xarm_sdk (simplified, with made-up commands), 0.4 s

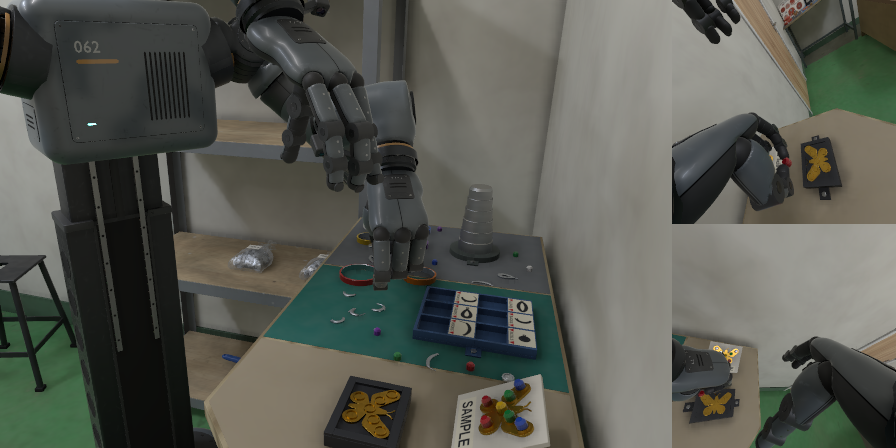R 586 17 333, 0 0 -100, 100 0 0, 96, tips 17 -13 122, 29 106 123, 6 107 125, -18 107 121. L 576 118 166, -1 1 -100, -84 54 1, 0, tips 17 -34 107, 25 -55 109, 6 -45 64, -14 -42 57. Base. Camera 972 -285 440, -73 60 -33, 63 77 1
right.set_servo_cartesian([586.3, 17.0, 333.3, 180.0, 0.0, 90.0])
right.set_gripper_position(850)
right.move_thumb(16.9, -12.7, 121.9)
right.move_index(29.1, 106.0, 123.5)
right.move_middle(5.6, 107.0, 124.6)
right.move_ring(-18.0, 106.8, 121.1)
left.set_servo_cartesian([575.7, 118.3, 166.0, 179.4, 0.0, -122.5])
left.set_gripper_position(0)
left.move_thumb(16.5, -33.7, 107.5)
left.move_index(24.6, -54.9, 109.1)
left.move_middle(5.6, -44.6, 63.8)
left.move_ring(-13.5, -42.4, 57.0)
base.move(0.0, 0.0, 0.0)

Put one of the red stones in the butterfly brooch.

right.set_servo_cartesian([586.3, 17.1, 333.2, 180.0, 0.0, 90.0])
left.set_servo_cartesian([586.5, 85.5, 78.2, 179.9, -0.1, -124.0])
left.set_gripper_position(1)
left.move_thumb(18.1, -39.5, 105.4)
left.move_index(23.7, -49.3, 106.1)
left.move_middle(5.6, -44.6, 63.6)
left.move_ring(-13.5, -42.4, 56.7)
